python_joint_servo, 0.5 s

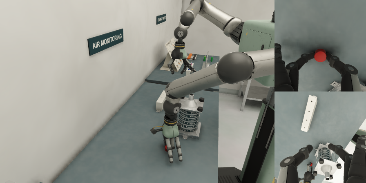R joints 130 45 -123 125 -72 21 -17, 441 -225 276, 0 1 -100, -100 -5 0, 39, tips 0 -29 145, 23 97 134, 0 28 147, -23 101 131. L joints 92 22 -126 86 -54 4 -104, 550 158 17, 0 0 -100, 20 -98 0, 25, tips 0 23 144, 23 -97 134, 0 -20 146, -23 -97 134. Torso joints 782. Base. Camera 721 896 681, -2 -90 -43, -100 3 -1
right.servo_j([2.264, 0.785, -2.139, 2.177, -1.254, 0.362, -0.304])
right.gripper.move(0.039)
right.move_thumb(0.000, -0.029, 0.145)
right.move_index(0.023, 0.097, 0.134)
right.move_middle(0.000, 0.028, 0.147)
right.move_ring(-0.023, 0.101, 0.131)
left.servo_j([1.606, 0.383, -2.207, 1.493, -0.949, 0.071, -1.820])
left.gripper.move(0.025)
left.move_thumb(0.000, 0.023, 0.144)
left.move_index(0.023, -0.097, 0.134)
left.move_middle(0.000, -0.020, 0.146)
left.move_ring(-0.023, -0.097, 0.134)
torso.move(0.782)
base.move(0.000, 0.000, 0.000)

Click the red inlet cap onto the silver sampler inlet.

right.servo_j([2.265, 0.786, -2.139, 2.178, -1.254, 0.362, -0.303])
right.move_thumb(0.000, -0.029, 0.144)
right.move_index(0.023, 0.100, 0.131)
right.move_ring(-0.023, 0.102, 0.130)
left.servo_j([1.638, 0.396, -2.195, 1.531, -0.975, 0.077, -1.804])
left.gripper.move(0.010)
left.move_thumb(0.000, 0.003, 0.137)
left.move_index(0.023, -0.084, 0.142)
left.move_middle(0.000, 0.009, 0.133)
left.move_ring(-0.023, -0.084, 0.142)
